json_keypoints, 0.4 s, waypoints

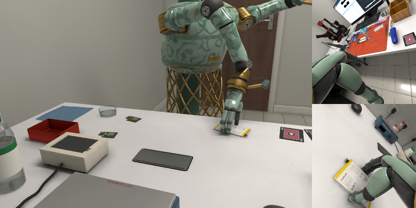R 437 -149 13, 1 0 -100, 46 -89 1, 60, tips 13 3 105, 18 76 106, 3 75 105. L 426 277 257, 0 0 -100, -100 0 0, 81, tips 13 10 103, 18 -89 104, 3 -89 105. Camera 997 -639 350, -87 36 -33, 40 92 -5
{"right": {"points": [435.7, -148.3, 133.0, 418.5, -113.4, 12.7, 454.8, -184.3, 13.3], "thumb": [12.7, 3.4, 104.6], "index": [17.8, 76.0, 105.7], "middle": [3.4, 75.3, 105.1]}, "left": {"points": [426.3, 277.4, 377.2, 375.7, 277.2, 257.4, 476.3, 277.3, 257.1], "thumb": [12.7, 10.3, 103.3], "index": [17.8, -89.0, 104.3], "middle": [3.4, -89.5, 105.3]}}

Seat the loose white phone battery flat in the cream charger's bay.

{"right": {"points": [435.0, -148.5, 134.8, 423.6, -124.5, 14.7, 448.4, -172.5, 14.9], "thumb": [12.7, 17.0, 104.1], "index": [17.7, 67.6, 105.1], "middle": [3.5, 68.2, 105.1]}, "left": {"points": [425.4, 277.7, 377.8, 375.0, 277.5, 257.9, 475.6, 277.7, 257.8]}}
